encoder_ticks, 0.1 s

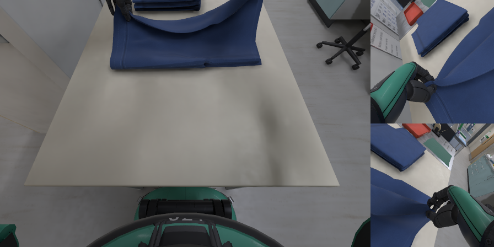R joints 113 38 -91 70 75 -67 35, 716 -213 135, -1 0 -100, 100 0 -1, 1, tips 18 42 123, 27 57 125, 5 59 125, -13 52 122, -28 53 110. L joints 97 37 -72 78 63 -79 39, 675 181 82, -12 1 -99, -99 0 12, 0, tips 17 -49 121, 19 -60 126, 3 -56 124, -12 -52 122, -27 -54 109. Torso joints 158. Base. Head 0 50. Camera 175 0 355, 44 0 -90, 0 -100 0
3337,2480,1017,2844,2904,1287,2448,1,18,42,123,27,57,125,5,59,125,-13,52,122,-28,53,110,3151,2471,1227,2936,2762,1153,2487,0,17,-49,121,19,-60,126,3,-56,124,-12,-52,122,-27,-54,109,158,0,0,2048,2048,2617

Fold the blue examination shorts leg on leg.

3321,2456,1018,2800,2900,1307,2432,0,21,77,102,19,37,115,5,45,119,-13,53,121,-28,54,110,3150,2457,1226,2907,2768,1153,2472,0,21,-78,102,20,-35,114,4,-46,119,-12,-51,122,-27,-55,109,158,0,0,2048,2049,2615
